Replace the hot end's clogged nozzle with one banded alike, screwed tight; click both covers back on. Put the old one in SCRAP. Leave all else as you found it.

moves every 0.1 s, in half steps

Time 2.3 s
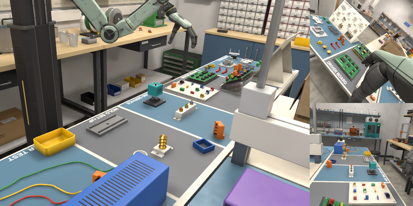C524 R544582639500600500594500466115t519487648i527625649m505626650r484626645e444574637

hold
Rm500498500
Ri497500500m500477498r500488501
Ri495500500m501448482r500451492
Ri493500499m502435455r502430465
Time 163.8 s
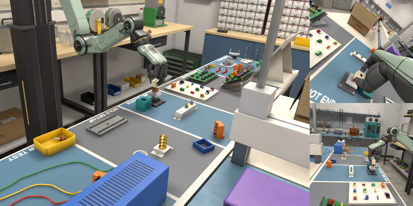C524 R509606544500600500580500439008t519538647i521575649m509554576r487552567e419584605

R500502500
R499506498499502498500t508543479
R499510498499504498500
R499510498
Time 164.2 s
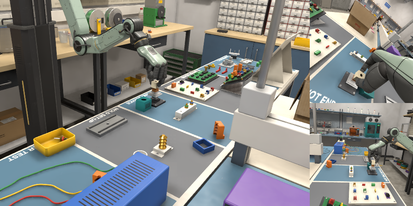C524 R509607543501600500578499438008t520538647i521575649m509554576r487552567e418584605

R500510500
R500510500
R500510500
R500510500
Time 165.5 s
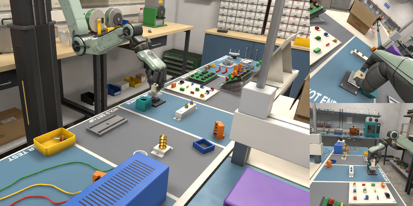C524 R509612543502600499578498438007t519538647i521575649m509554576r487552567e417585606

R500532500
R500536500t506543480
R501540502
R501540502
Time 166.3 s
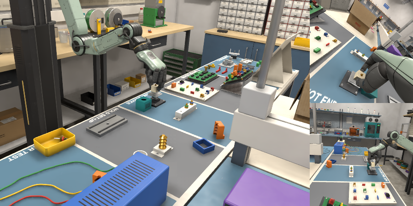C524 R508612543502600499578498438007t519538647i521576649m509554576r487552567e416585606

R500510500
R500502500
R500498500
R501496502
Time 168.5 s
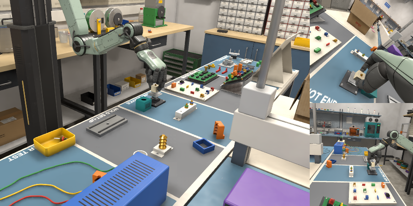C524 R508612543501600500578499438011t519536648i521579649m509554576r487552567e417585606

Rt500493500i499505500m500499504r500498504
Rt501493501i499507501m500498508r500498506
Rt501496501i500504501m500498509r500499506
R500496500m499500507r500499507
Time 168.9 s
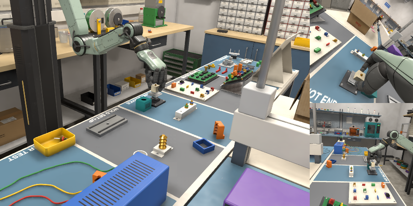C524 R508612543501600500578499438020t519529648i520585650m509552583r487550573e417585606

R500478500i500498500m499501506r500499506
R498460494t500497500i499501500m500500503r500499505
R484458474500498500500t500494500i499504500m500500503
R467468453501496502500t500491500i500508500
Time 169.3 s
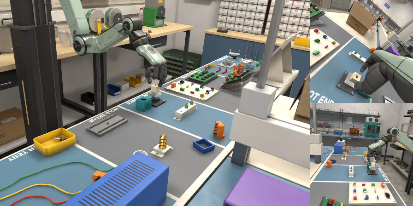C524 R507605541501600499579499438023t519527649i520586650m508552588r487549579e418584604

R456486436501494502500t500490500i500509500
R454506432501494502500
R464532447500496500500
R479548468500496500500
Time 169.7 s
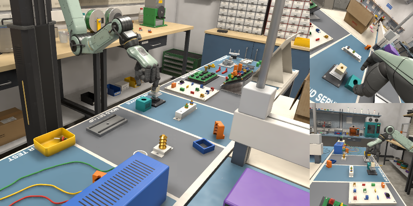C524 R498606528500600500581500442037t519517649i520595650m508552590r487549579e416583598

R490546487i500501500
R497534497
R501518502
R501508502
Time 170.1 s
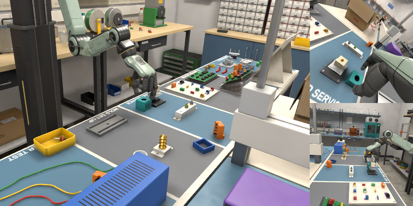C524 R497614526500600500582500443038t519516649i520595650m508552590r487549579e414584599

hold
hold
hold
R500512500500502500500t500502500i500498500
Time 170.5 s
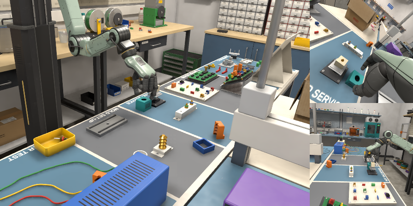C524 R497614526500600500582500442038t519516649i519596650m508552590r487549579e414584599

R499526498t500506500i500494500m500500499
R499532498500502500500t500501500i500498500m500501500
R500530500t500507499i500493499m500500499
R500528500t501516498i502484497m500500497r500500497
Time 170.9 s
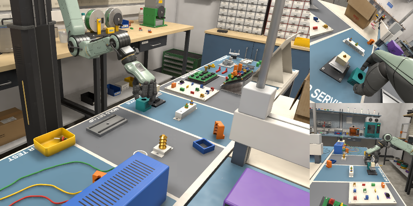C524 R497621526500600500581500441030t519522648i520590650m508553589r487549579e413585600

R500524500t500499500i500499500m500500501r500500501
Rt500496501i500505501
Rt500495501i499506501m500500502
R500502500t500498500
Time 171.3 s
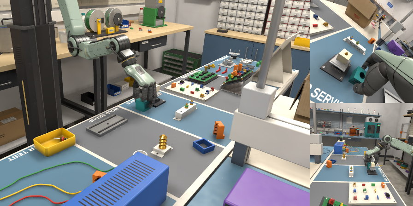C524 R497623526500600500581500441032t520520649i520591650m508552590r487549580e412585600

Rt500502500i500498500
Rt500507500i500494500
Rt500506500
Rt500505500i500494500
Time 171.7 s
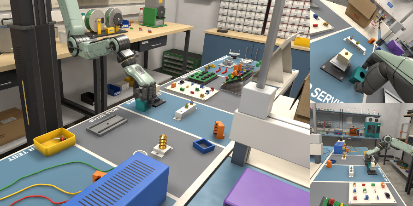C524 R497623526500600500581500441026t520525649i520588650m508552589r487549580e412585601

Rt500507499i501491499r500500499
Rt502526494i504473493m500500497r500500497
Rt504543485i507458484m500500496r500500496
Rt505548480i508454479
Rt505550479i508452478m500500496r500500497
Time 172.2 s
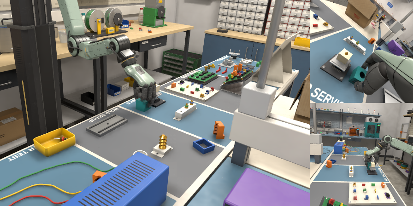C524 R497623526500600500581500441022t519528648i522585650m508552586r487549576e412585601

Rt506549480m500500496r500500497
Rm500500496r500500497
Rt507547481i508450478m500500496r500500497
Rm500500496r500501497
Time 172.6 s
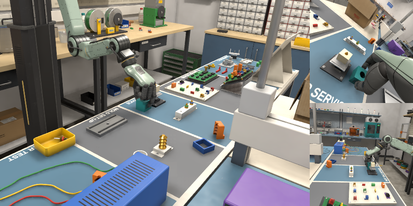C524 R497623526500600500581500441021t519529648i520586650m508552580r487549572e412585601

R500496500
R500478500t507547480m500501497r500501497
R500456500
R500430500m500501498r500501497
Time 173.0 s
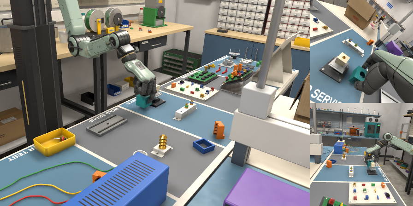C524 R497617526500600500581500441022t520529648i520586650m508553577r487550569e413585600

R501412502
R508404510
R515414522
R533446547500502500500
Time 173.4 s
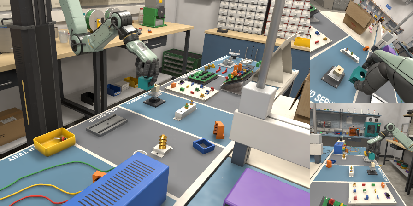C524 R499598529501600500581499441022t520529648i520586650m508554576r487551567e417582596

R547480572500504500500
R547500570
R537508556501502502500
R521522531
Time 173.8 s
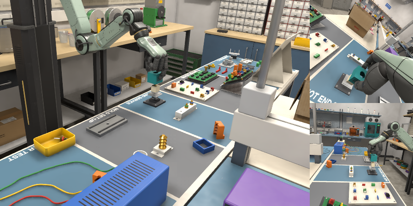C524 R508598543500600500579500439022t520529648i520586650m508554576r487551567e421582602

R506536510502500499500
R501540502
R500540500
R500536500
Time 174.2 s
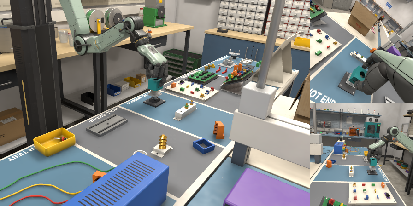C524 R508607544500600500579500439022t520529648i520586650m508554576r487551567e419584604

R500532500
R500518500
hold
R500500500
hold
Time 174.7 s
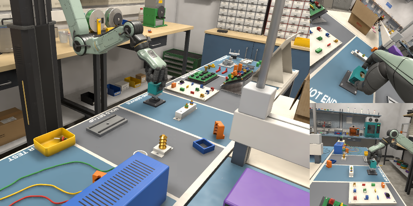C524 R508610544500600500579500439022t520529648i520586650m508554576r487551567e417585605

hold
R500502500499498498500
R500504500497496499500
R498504501
R499506503500498500500
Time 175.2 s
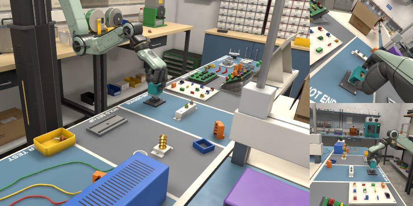C524 R508611543500600499581499441022t520529648i520586650m508554576r487551567e417585606

R501508502
R500508500
R500510500
R500514500
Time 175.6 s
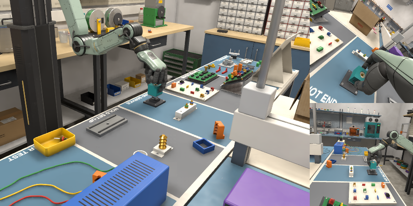C524 R509612544501600499581499441022t520529648i520586650m508554576r487551567e416585606

R500520500
R500526500
R500532500
R500536500
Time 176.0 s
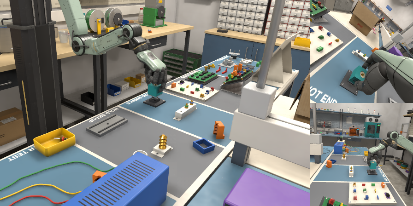C524 R508613544502600499581498441022t520529648i520587650m508554576r487551567e416585606

R500538500
R502540499
R502540499
hold
hold
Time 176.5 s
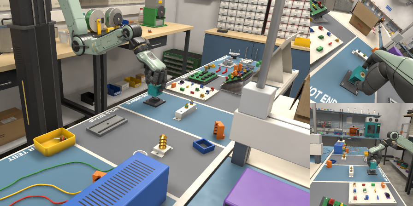C524 R508613544502600499581498441022t520529648i520587650m508554576r487551567e416585606

R500528500
R500518500
R502508499
R500502500
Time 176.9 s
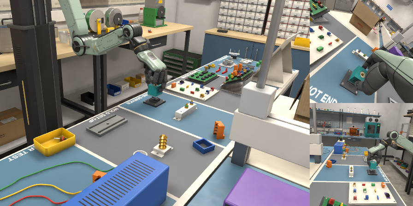C524 R508613544501600499581499441022t520529648i520587650m508554576r487551567e416585606

R500498500
R500494500
hold
hold
R500494500
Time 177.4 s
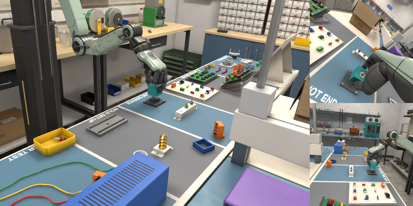C524 R508613544501600499581499441022t520529648i520587650m508554576r487551567e416585606

hold
hold
R498498501
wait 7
Rt503534489i506463488r500501500
Rt501510498i502489498r500501500
Rt500499500i500501500r500499500
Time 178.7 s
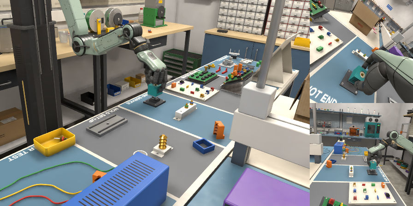C524 R508612543501600499581499441022t520529648i521587650m508554576r487552567e416585606

R499500503i499501500r500499500
hold
R500500500t500500499i499500500
Rt500497500i500502500
Rt500491500i500506500m500499504r500499504
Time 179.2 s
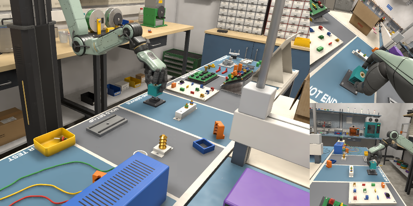C524 R508612544501600499581499441026t520526648i519590650m508554576r487551567e416585606

Rt500490501i500508500m500500507r500499506
Rt500494501i500504500m500500507r500498509
R500494500m500500507r500499507
R500472500t500497500i500503500m500500506r500499506
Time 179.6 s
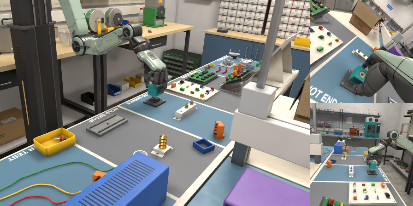C524 R508612544501600499581499441038t520518649i520597650m508553584r487548576e416585606

R499446503t500493500i500507500m500499505
R488424509t500490500i500510500m500500503
R473414519t500489500i500511500
R453424533t500492500i500507500m500500501
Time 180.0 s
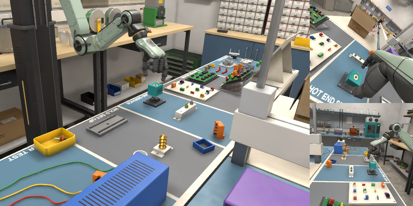C524 R506597546501600499581498441052t520508649i519607650m508553589r487548579e419584604

R441442542i500502500
R447462536
R463476525
R482490514
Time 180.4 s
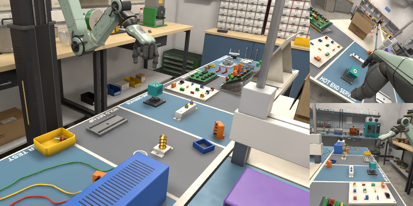C524 R494587554501600499581498441057t520504649i520609650m508552589r487548579e414586607

hold
hold
hold
hold
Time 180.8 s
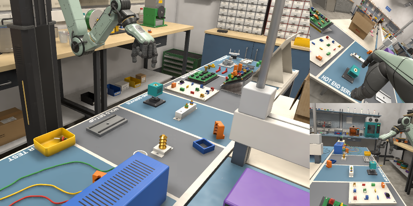C524 R494587554501600499581499441057t520504649i520609650m508552589r487548579e415586607

hold
hold
hold
hold
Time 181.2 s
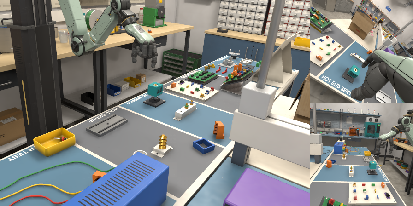C524 R494587554501600499581499441057t520504649i520609650m508552589r487548579e415586607

hold
hold
hold
hold
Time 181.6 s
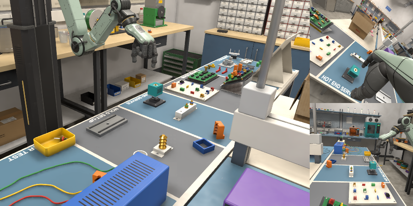C524 R494587554501600499581499441057t520504649i520609650m508552589r487548579e415586607

done
